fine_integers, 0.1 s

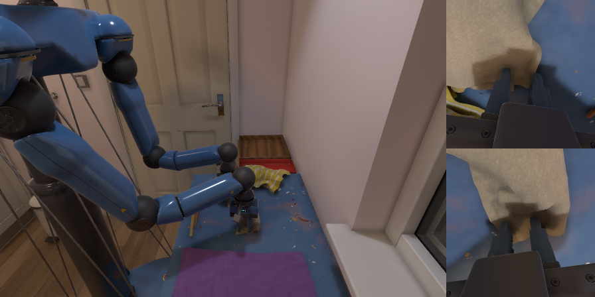R 505 -5 834, 1 0 -100, 100 -7 1, 26. L 448 148 841, 0 1 -100, -94 -34 0, 27. Base. Camera 494 -612 1504, -7 87 -48, 100 6 -5
50542,-450,83366,22970,21418,100,2587,44840,14848,84140,-25730,17964,82,2684,0,0,0

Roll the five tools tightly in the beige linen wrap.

50559,-529,83044,22975,21411,84,2090,44854,14851,83711,-25725,17959,87,2684,11,-3,-1
